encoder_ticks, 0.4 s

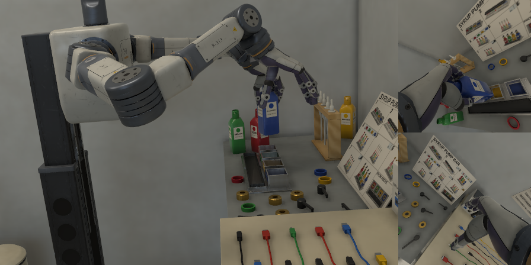R joints 74 62 -57 111 68 -80 35, 561 -280 351, 0 0 -100, 98 17 0, 96, tips 15 -12 123, 21 106 124, 4 106 125, -13 107 122, -28 104 102. L joints 83 31 -83 108 48 -105 84, 556 129 273, -5 17 -98, -95 -31 0, 50, tips 15 -15 125, 20 -80 125, 3 -80 126, -12 -80 121, -28 -84 110. Torso joints 734. Base. Camera 405 -1388 587, -6 96 -26, 100 3 -9
2885,2755,1404,3313,2824,1140,2444,96,15,-12,123,21,106,124,4,106,125,-13,107,122,-28,104,102,2994,2403,1103,3282,2593,854,3007,50,15,-15,125,20,-80,125,3,-80,126,-12,-80,121,-28,-84,110,734,0,0,2048

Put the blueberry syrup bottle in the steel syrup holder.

2885,2755,1404,3315,2823,1141,2446,96,15,-12,123,21,106,124,4,106,125,-13,107,122,-28,104,102,2953,2298,1049,3213,2525,962,2954,35,15,-56,112,20,-56,121,4,-66,123,-12,-74,121,-28,-84,110,735,0,0,2048
